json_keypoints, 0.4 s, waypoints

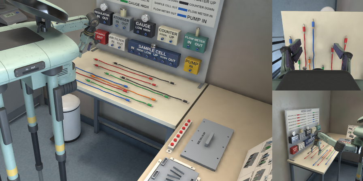R 597 337 127, -8 28 -96, 96 27 -1, 97. Base. Camera -428 -1108 984, 62 57 -54, 71 -70 8
{"arm": {"points": [607.2, 303.7, 241.7, 540.6, 321.1, 127.3, 653.5, 352.9, 126.5]}, "base": [0.0, 0.0, 0.000]}

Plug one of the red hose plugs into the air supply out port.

{"arm": {"points": [688.2, 322.7, 212.3, 648.4, 348.5, 97.6, 709.7, 365.3, 97.7]}}
